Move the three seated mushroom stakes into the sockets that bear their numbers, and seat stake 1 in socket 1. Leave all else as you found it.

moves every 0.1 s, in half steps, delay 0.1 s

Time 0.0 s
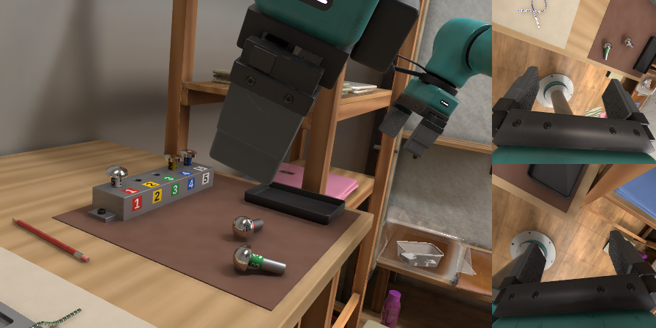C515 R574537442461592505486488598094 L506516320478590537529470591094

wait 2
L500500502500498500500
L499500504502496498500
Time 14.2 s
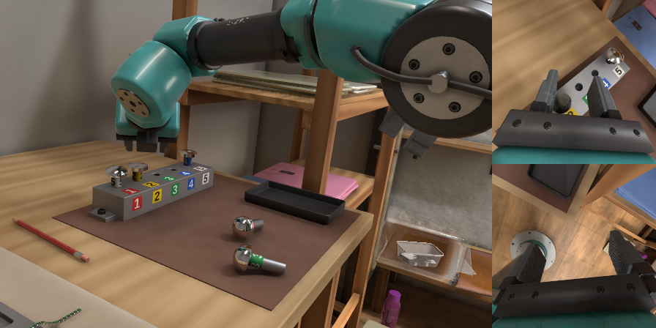C515 R574537442461592505486488598094 L461548433481560578597499524045

L548494590496486499500
L547500588498486498500
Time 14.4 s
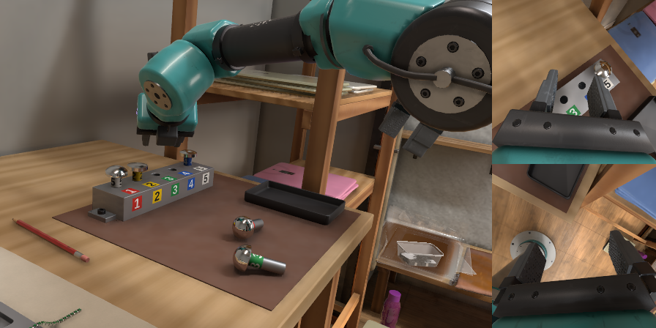C515 R574537442461592505486488598094 L466548442477561576596500529045

L541504577498486498500
L528506555498488500500
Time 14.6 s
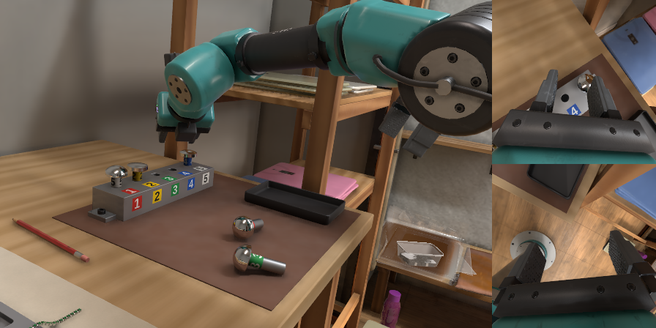C515 R574537442461592505486488598094 L473548454473562574594499535045

L515510532498490500500
L504506511498494500500
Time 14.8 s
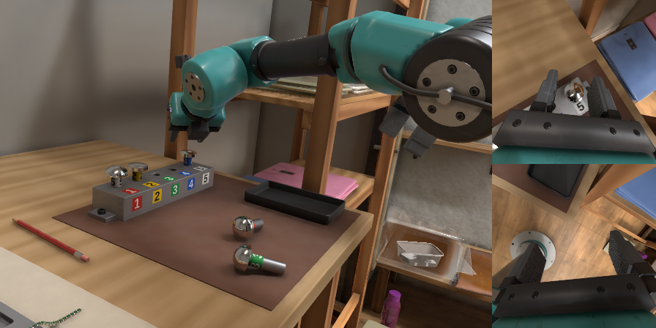C515 R574537442461592505486488598094 L475548459470563572592499539045

hold
hold
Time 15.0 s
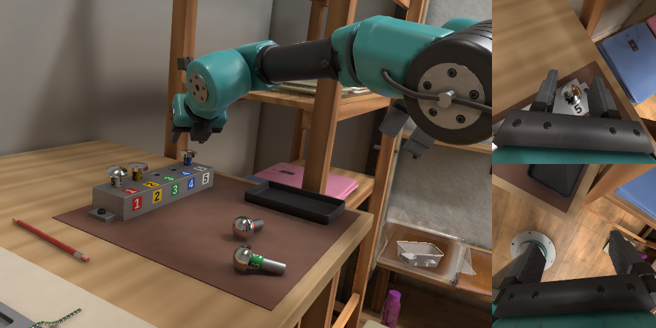C515 R574537442461592505486488598094 L476549460469563571592500540045

hold
L502516500
L504532499
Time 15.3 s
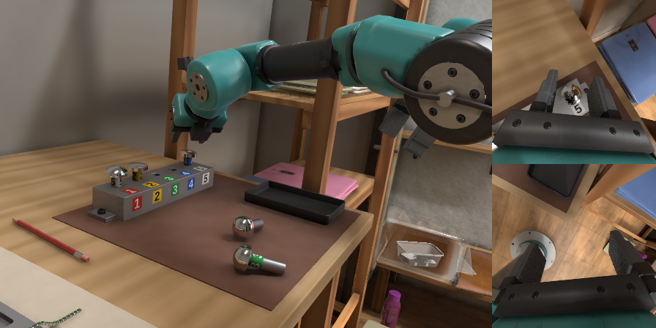C515 R574537442461592505486488598094 L476549460469563571592500540045

L502538500
L500530500
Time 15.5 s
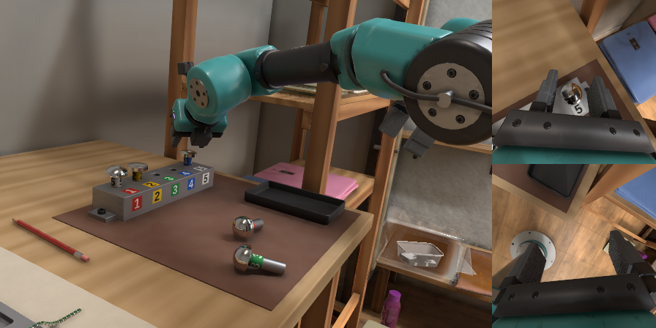C515 R574537442461592505486488598094 L476553460469563571592500540045

L500518500
hold
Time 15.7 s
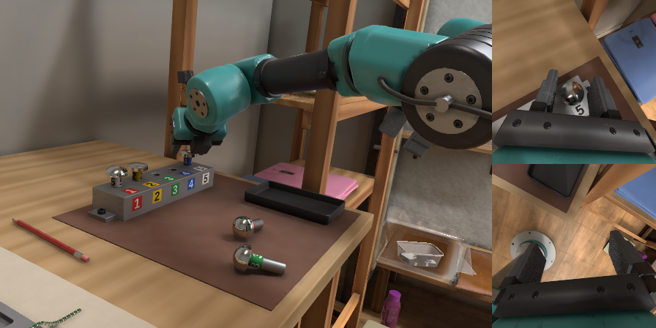C515 R574537442461592505486488598094 L476556460469563571592500540045

hold
L500500500500500500460
L500500500500500500460
